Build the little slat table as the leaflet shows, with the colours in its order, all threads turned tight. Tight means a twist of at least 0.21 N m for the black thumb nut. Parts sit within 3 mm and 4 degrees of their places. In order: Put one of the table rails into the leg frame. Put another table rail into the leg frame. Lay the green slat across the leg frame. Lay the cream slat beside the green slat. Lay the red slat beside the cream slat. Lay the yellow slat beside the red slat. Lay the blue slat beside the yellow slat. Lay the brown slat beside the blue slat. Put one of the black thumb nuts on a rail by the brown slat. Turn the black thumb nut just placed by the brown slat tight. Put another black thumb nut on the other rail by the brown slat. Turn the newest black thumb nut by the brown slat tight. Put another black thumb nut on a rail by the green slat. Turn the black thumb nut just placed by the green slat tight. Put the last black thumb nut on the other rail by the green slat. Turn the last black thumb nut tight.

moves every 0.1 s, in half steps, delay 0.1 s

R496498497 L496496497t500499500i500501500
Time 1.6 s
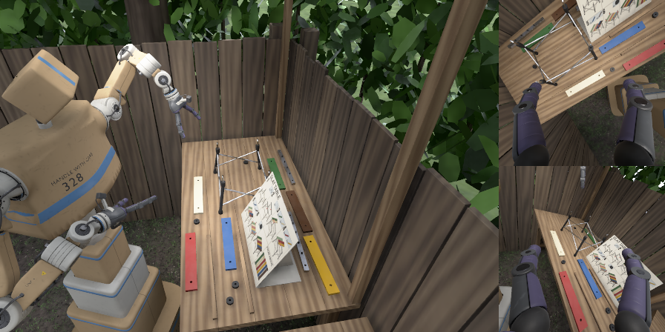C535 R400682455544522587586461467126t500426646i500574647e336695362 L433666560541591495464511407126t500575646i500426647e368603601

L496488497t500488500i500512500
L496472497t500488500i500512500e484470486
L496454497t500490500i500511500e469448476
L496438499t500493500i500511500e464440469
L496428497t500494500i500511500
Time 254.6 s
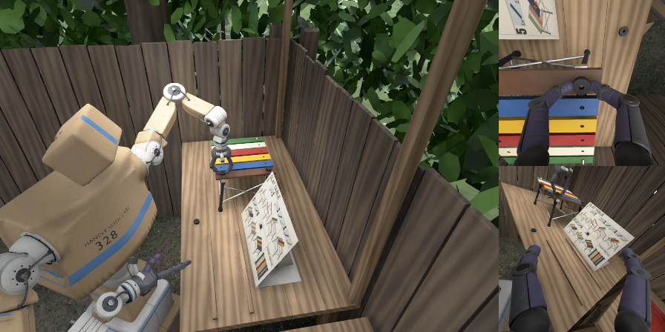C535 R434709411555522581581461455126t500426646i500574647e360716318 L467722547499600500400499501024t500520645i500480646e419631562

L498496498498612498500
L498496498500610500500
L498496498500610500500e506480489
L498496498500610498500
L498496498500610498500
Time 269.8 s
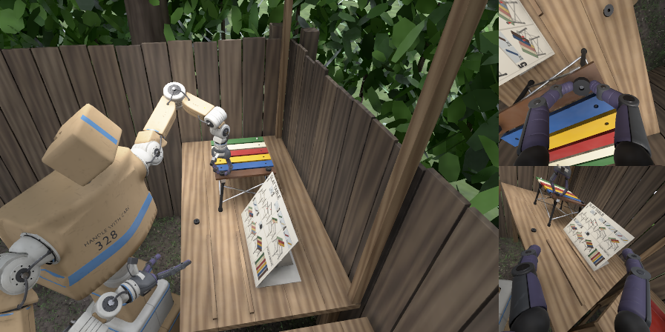C535 R434709411555522581581461455126t500426646i500574647e360716318 L467723547499600499408500540022t500519645i500480646e420630561

L498494500500602498500e504480488
L498494498500608498500
L498496498500610500500
L498496498500608500500
L499496496500610498500
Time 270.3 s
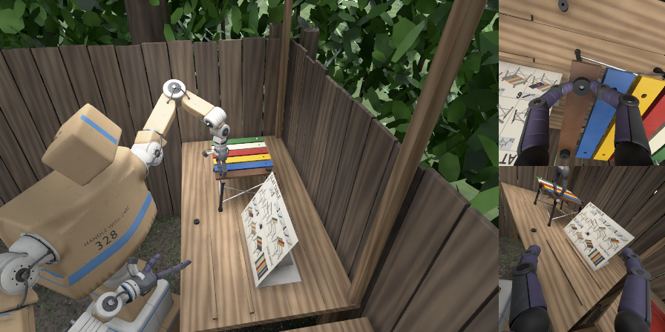C535 R434709411555522581581461455126t500426646i500574647e360716318 L467723548499600500478500598022t500519645i500481646e420626559

L499496496500610498500
L499496496500608500500
L499494496500608500500
L499496494498610500500
L499496494498604500500
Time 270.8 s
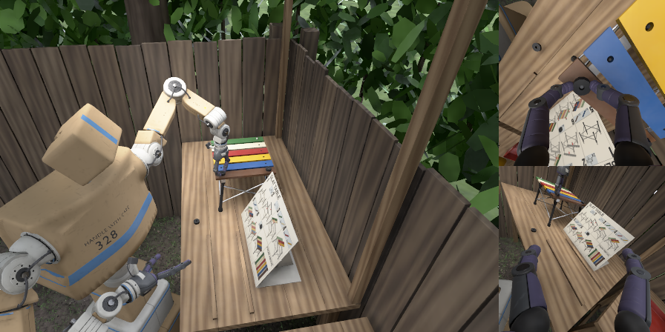C535 R434709411555522581581461455126t500426646i500574647e360715318 L467723548499600500568500573022t500520645i500481646e421623556

L497496494498584500500
L497496494500558498500
L497496494500546498500e503490490
L497494494498542500500
L497494494498542500500
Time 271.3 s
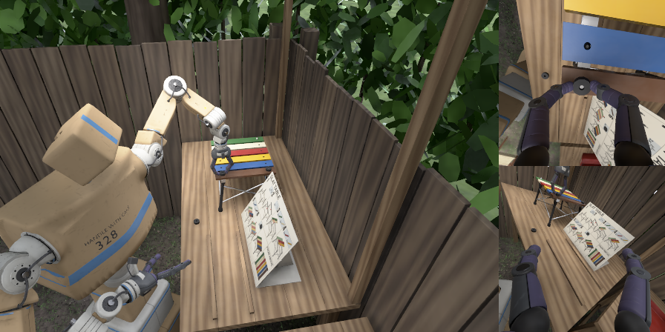C535 R434709411555522581581461455126t500426646i500574647e360716318 L467723548500600500597500526022t500520645i500481646e422620554

L497496494498544500500
L495496493500544500500
L495496493500542500500
L495496493498542500500
L495494493498542500500
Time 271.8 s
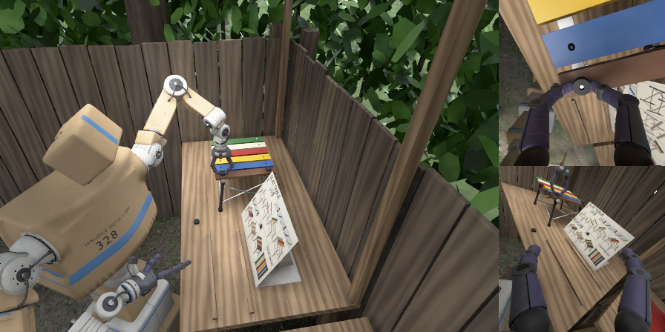C535 R434709411555522581581461455126t500426646i500574647e360716318 L467723548500600500599500487022t500519645i500481646e422619553

L495494493500542500500
L495496493500544500500
L495496493498544500500
L495494493498542500500
L495494493500544502500
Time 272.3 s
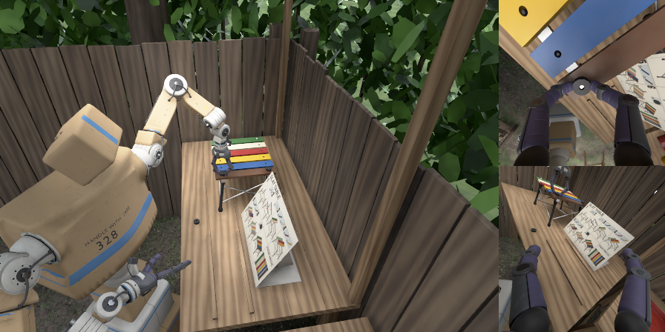C535 R434709411555522581581461455126t500426646i500574647e360716318 L467723548500600500588500452022t500519645i500481646e422617552

L495496493500542502500
L493496493498532500500
L493494493498522500500
L495496495500516500500
L495496495500516500500
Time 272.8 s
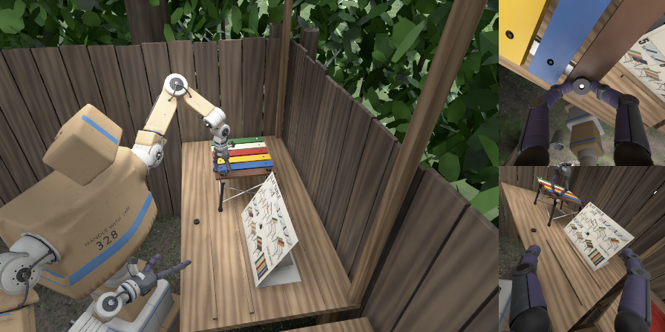C535 R434709411555522581581461455126t500426646i500574647e360716318 L467723548500600500573500431022t500519645i500480646e423617551

L495494495500516500500
L495496495498516500500
L496496499500494500500
hold
L496496497
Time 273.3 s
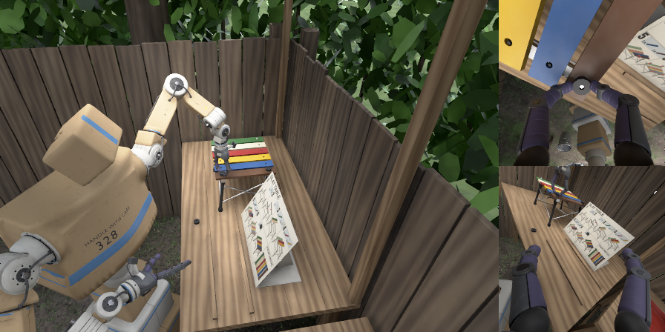C535 R434709411555522581581461455126t500426646i500574647e360716318 L467723548500600500571500429022t500519645i500481646e423617551

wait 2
Lt500487495i500520492
Lt500499500i500501500
Lt500502500i500498500
Lt500504500i500497500
Li500497500
Lt500502500
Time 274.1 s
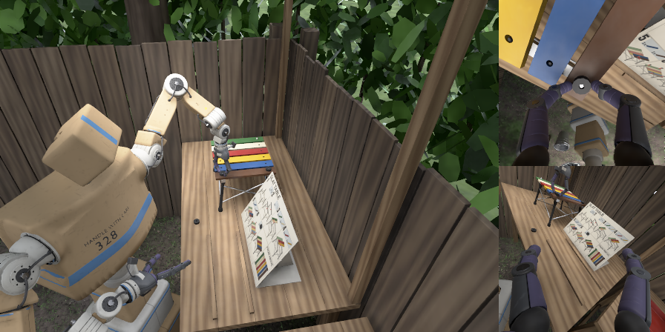C535 R434709411555522581581461455126t500426646i500574647e360716318 L467723548500600500571500429031t500524646i500476646e423617551

Lt500502500i500498500
Lt500502500i500498500
Lt500502500
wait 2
Li500499500
hold
L498494500t500505500i500495500
L498488500
L498480500
L496472497i500499500
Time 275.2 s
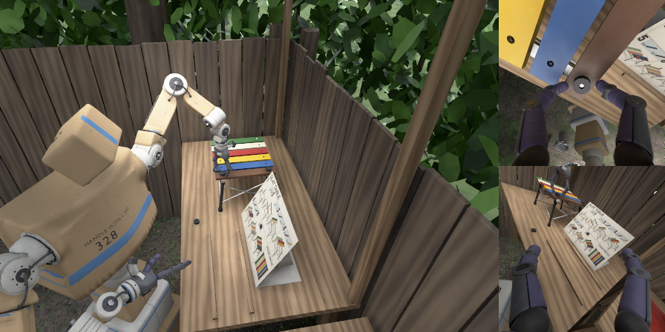C535 R434709411555522581581461455126t500426646i500574647e360716318 L468721548500600500571500429045t500531646i500470646e422616550

L498460498500494500500
L500446500498482498500e476486497
L502450498496466497500e475498509
L504468499494452497500e482508514
L508488497494442497500
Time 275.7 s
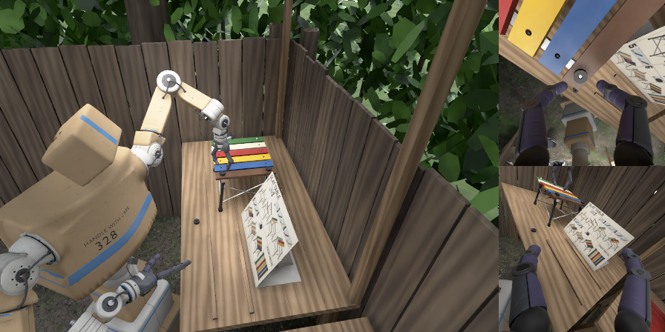C535 R434709411555522581581461455126t500426646i500574647e360716318 L468711548501600499582498443045t500531646i500469646e418613550

L510496497493438495500
L511498495491438495500
L513498496491440495500
L517494494489438494500
L521488497487438492500
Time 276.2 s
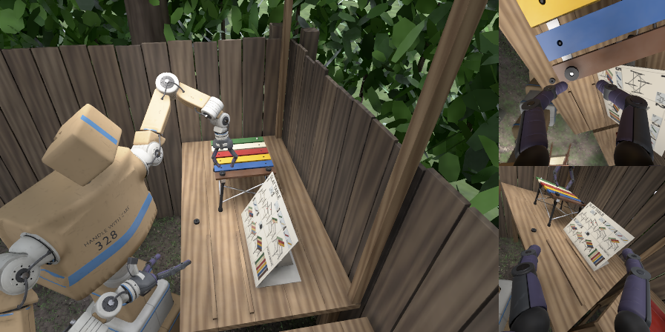C535 R434709411555522581581461455126t500426646i500574647e360716318 L473711547509599493600491500045t500531646i500469646e415618555

L525484497485440490500
L528480500483440490500
L531474506481440489500
L537470511479440487500
L540466517480440485500
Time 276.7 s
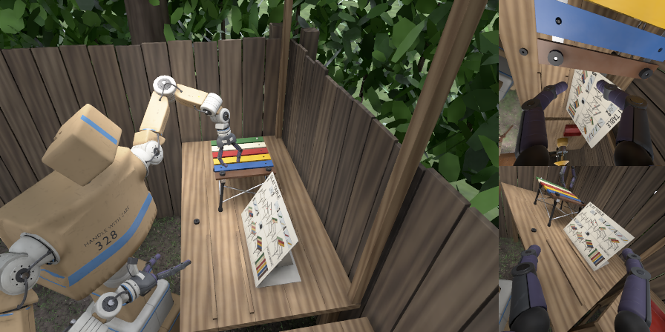C535 R434709411555522581581461455126t500426646i500574647e360716318 L482706548523596486584488553045t500531646i500469646e410623559

L543464526482442485500
L546462534482442485500
L549460543482442484500
L548462551482444484500
L547460557482444484500
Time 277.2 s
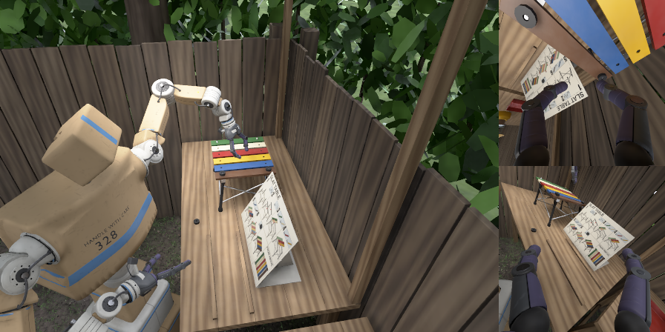C535 R434709411555522581581461455126t500426646i500574647e360716318 L495697557543589487545492589045t500531646i500469646e409628562

L546460561482444482500
L540462562482448482500
L533466557486454484500
L525470552488460486500
L517478537491472489500
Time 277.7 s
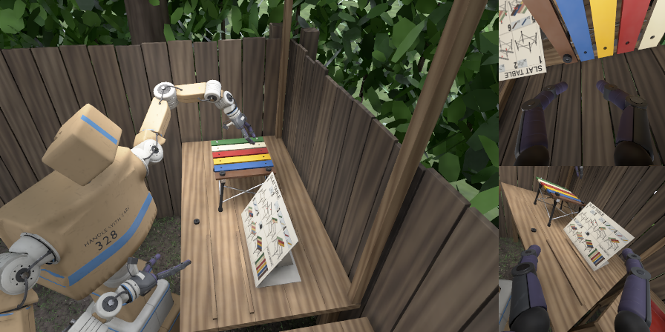C535 R434709411555522581581461455126t500426646i500574647e360716318 L506688573559581496502503600045t500531646i500469646e410632564

L511484524495482491500
L504490513499490496500
hold
L496496499500500500500
hold
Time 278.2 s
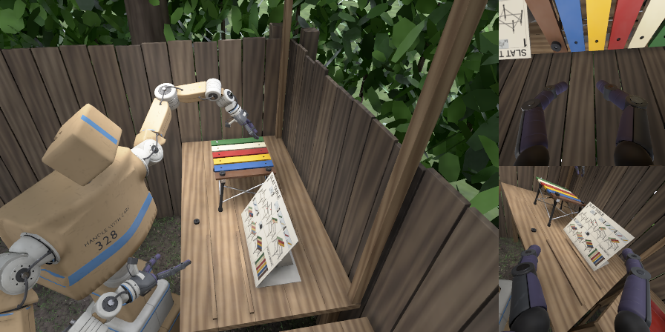C535 R434709411555522581581461455126t500426646i500574647e360716318 L508686576562579500493506600045t500531646i500469646e410633564

hold
B500502500
B498508500
L498498500 B496517500
B494526500
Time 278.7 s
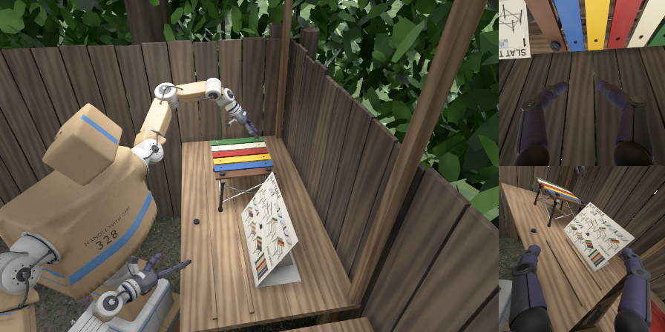C535 R435709413555521581581461455126t500426646i500574647e360716322 L508686579562579500493506600045t500531646i500469646e411633568

B493534499
B491542499
B490547500
B489552500
B488557499
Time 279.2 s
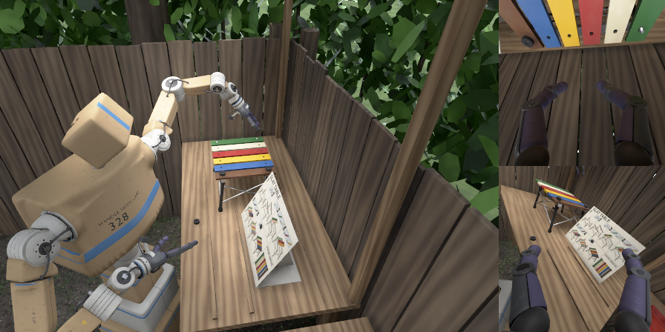C535 R438709436555522581581461455126t500426646i500574647e364716344 L512686602562579499493506600045t500531646i500469646e414633590

B487558499
B487556500
B488555500
B489552499
B490547499
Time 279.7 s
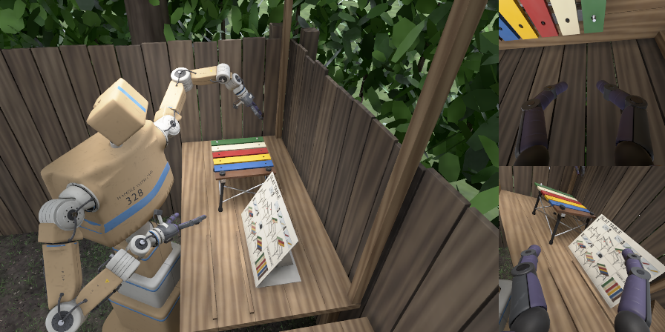C535 R442708465555522580580461455126t500426646i500574647e367715373 L517687631561579499493506600045t500531646i500469646e419633619

B491542500
B493534500
B494526500
B496517499
B498508500
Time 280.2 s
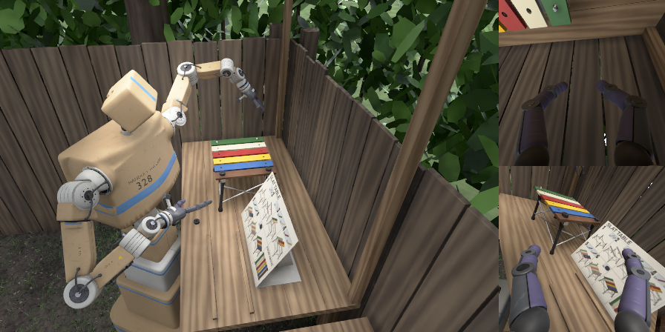C535 R445709481555522580580461455126t500426646i500574647e369715388 L519687647561579499494506600045t500531646i500469646e421633634

hold
hold
hold
hold
L496502501499490504500
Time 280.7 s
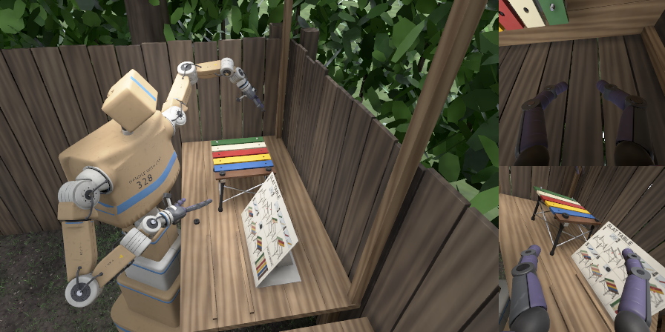C535 R445709482555522580580461455126t500426646i500574647e370716390 L519686647561579499494506600045t500531646i500469646e422633636

L492506499499478506500
L486516498497464508500
L480530501493452509500
L473544505489444509500
L469552506485442508500
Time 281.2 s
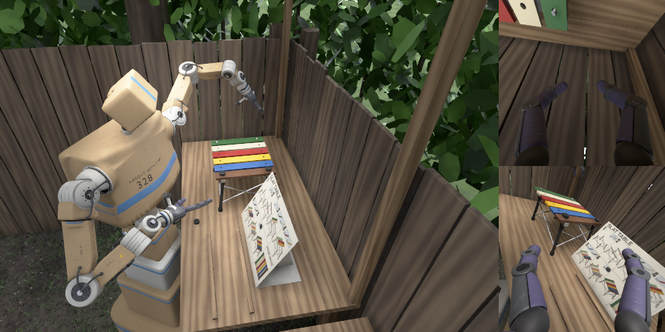C535 R445709482555522580580461455126t500426646i500574647e370716390 L516693649553583515460509591045t500531646i500469646e424634636

L467556508481442508500
L464558509479442507500
L462560511475442505500
L462558513473444505500
L464560515469446506500
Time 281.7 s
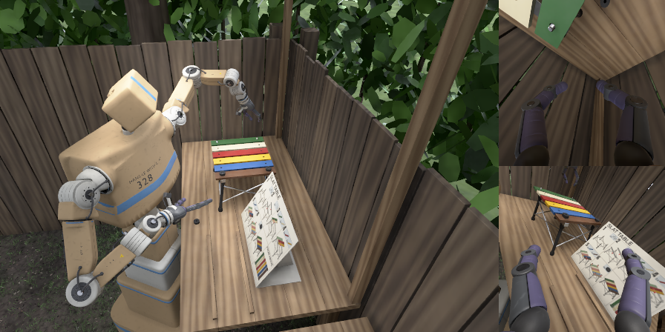C535 R445709482555522580580461455126t500426646i500574647e370716390 L507709652538590521420521556045t500531646i500469646e427639637

L463560517467448506500
L464560515465450505500
L462562515463450505500
L462564513463450507500
L466564512463452507500
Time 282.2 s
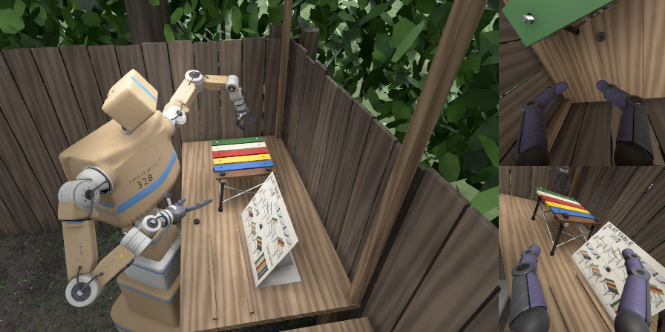C535 R445709482555522580580461455126t500426646i500574647e370716390 L498727656526596505404526506045t500531646i500469646e428646639

L471566506460454509500
L476568501460454509500
L481574491462452509500
L490572483465452507500
L497572473469452506500
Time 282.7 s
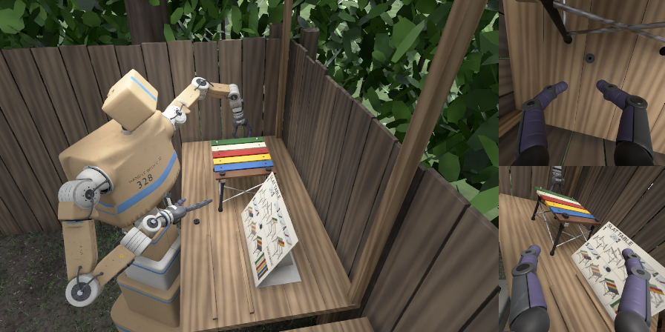C535 R445709482555522580580461455126t500426646i500574647e370715390 L493746655521596482410512459045t500531646i500469646e435656639

L504568468475456505500
L508560469480464501500
L507550475486470500500
L505540480490476497500
L504536482493480495500
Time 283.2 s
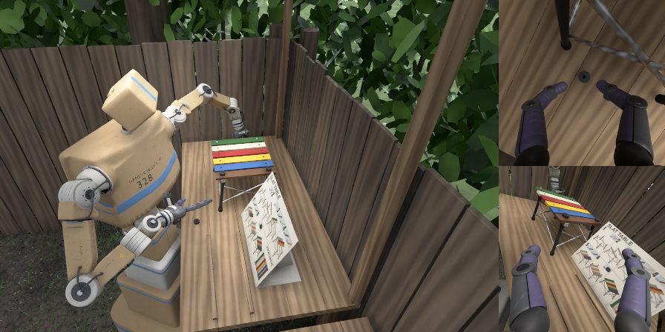C535 R445709482555522580580461455126t500426646i500574647e370715390 L495762648526593473427500432045t500531646i500469646e437663638

L502530488495486495500
L501524492498492498500
L499516496
L498510498
hold
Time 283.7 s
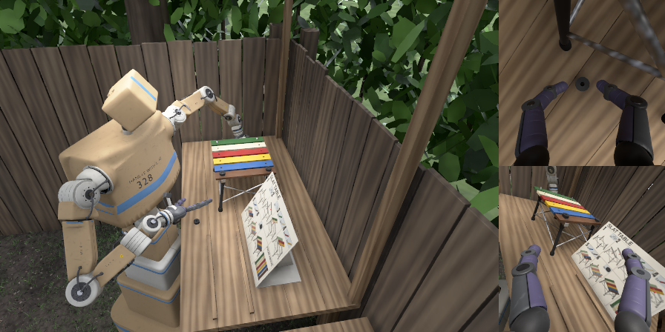C535 R445709482555522580580461455126t500426646i500574647e370716390 L496768646529592472432500427045t500531646i500469646e439665637

L498498500
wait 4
L498496500
hold
hold
L498510498498500498500
L498524498
L498530498
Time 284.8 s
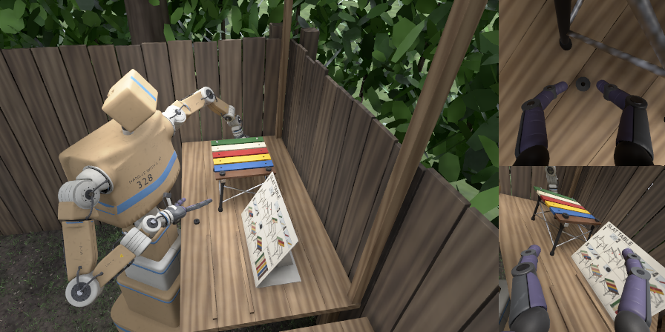C535 R445709482555522580580461455126t500426646i500574647e370716390 L496770646530591472432500427045t500531646i500469646e440667636

L498528498
L496522497
L496514497
L498506500
hold
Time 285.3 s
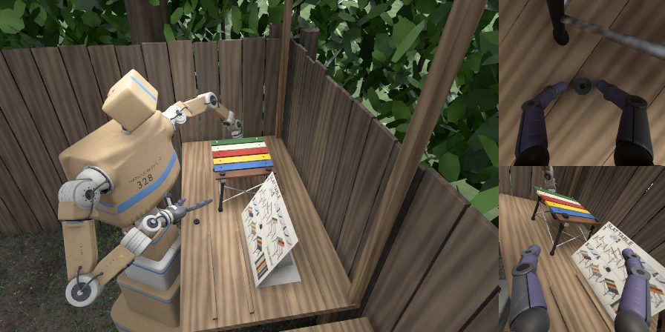C535 R445709482555522580580461455126t500426646i500574647e370716390 L496777646530591472432500427045t500531646i500469646e443672635

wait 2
Lt500496500i500505500
hold
Lt500496500
Lt500496500i500504500
Lt500496500i500504500
